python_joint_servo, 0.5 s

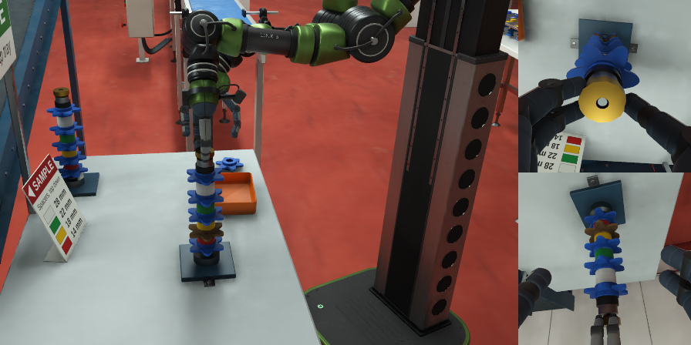R joints -14 3 98 -7 -51 -124, 594 -39 265, 25 51 -82, -89 45 1, 94, tips 0 -56 146, 12 55 147, -12 55 147. L joints -19 35 62 -40 -95 -96, 670 98 288, 0 0 -100, 35 94 0, 28, tips 0 23 144, 12 -23 146, -12 -22 146. Torso joints 809. Base. Camera 1108 1103 809, -44 -77 -46, -88 48 3
right.servo_j([-0.250, 0.058, 1.715, -0.116, -0.890, -2.164])
right.gripper.move(0.094)
right.move_thumb(0.000, -0.056, 0.146)
right.move_index(0.012, 0.055, 0.147)
right.move_middle(-0.012, 0.055, 0.147)
left.servo_j([-0.325, 0.614, 1.089, -0.699, -1.650, -1.680])
left.gripper.move(0.028)
left.move_thumb(0.000, 0.023, 0.144)
left.move_index(0.012, -0.023, 0.146)
left.move_middle(-0.012, -0.022, 0.146)
torso.move(0.809)
base.move(0.000, 0.000, 0.000)

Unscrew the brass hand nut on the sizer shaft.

right.servo_j([-0.250, 0.059, 1.713, -0.116, -0.889, -2.164])
right.move_index(0.012, 0.056, 0.147)
right.move_middle(-0.012, 0.056, 0.147)
left.servo_j([-0.327, 0.617, 1.082, -0.703, -1.650, -1.676])
left.gripper.move(0.034)
left.move_thumb(0.000, 0.027, 0.145)
left.move_index(0.012, -0.027, 0.146)
left.move_middle(-0.012, -0.025, 0.146)
